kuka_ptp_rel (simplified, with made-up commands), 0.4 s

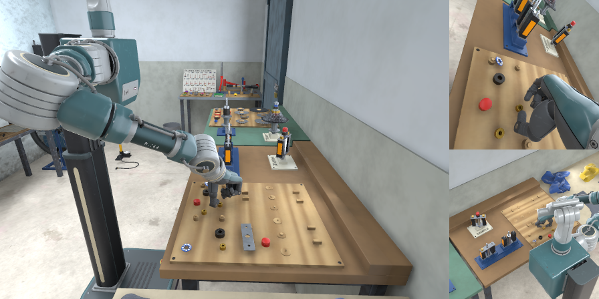R joints 89 73 -120 106 112 -30 -50, 449 -243 13, 0 0 -100, 46 89 0, 11, tips 18 28 106, 17 66 108, 6 43 74, -10 40 66, -22 40 59. Torso joints 734. Base. Camera 498 -869 440, -6 92 -38, 100 7 1

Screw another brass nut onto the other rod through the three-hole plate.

PTP_REL {A1 -1.81, A2 -0.62, A3 0.61, A4 -0.88, A5 0.37, A6 0.93, A7 -0.95}
GRIP(11.2)
